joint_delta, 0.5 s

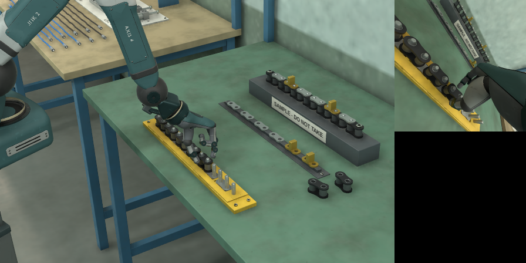R joints 37 38 128 -26 -23, 446 -292 50, -7 -24 -97, 95 -32 1, 20, tips 15 22 124, 15 69 125, 7 45 63. Torso joints 743. Base. Camera -571 -1299 950, 61 62 -50, 69 -72 -5

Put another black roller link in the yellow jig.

R500487503510500502t500499500i500503500m499499510 B500500500
